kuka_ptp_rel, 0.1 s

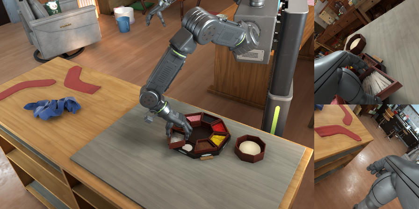R joints 123 26 -112 99 -98 67 -105, 566 -60 1135, 0 0 -100, 100 0 0, 81, tips 13 -10 103, 18 89 104, 3 90 105, -11 90 102, -24 88 86. L joints -31 130 -33 92 -40 72 -13, 246 568 953, 0 1 -100, 98 21 0, 52, tips 12 -6 105, 20 -71 106, 5 -71 105, -8 -35 47, -18 -35 43. Torso joints 740. Base. Camera -20 1296 1681, 34 -73 -59, -93 -36 -9

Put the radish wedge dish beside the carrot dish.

L: PTP_REL {A1 1.44, A2 -0.61, A3 -2.42, A4 -0.16, A5 4.89, A6 0.14, A7 4.74}
L: GRIP(37.5)
